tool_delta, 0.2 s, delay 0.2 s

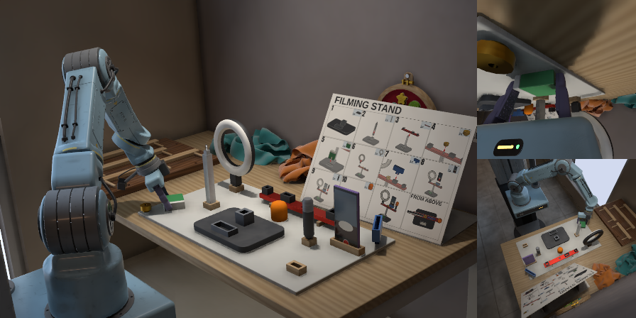R -244 712 1736, 38 92 2, -15 4 99, 60. Base. Camera 738, -2 33 94, 100 7 0

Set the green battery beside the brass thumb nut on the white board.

R499503499500500500512 B500500500
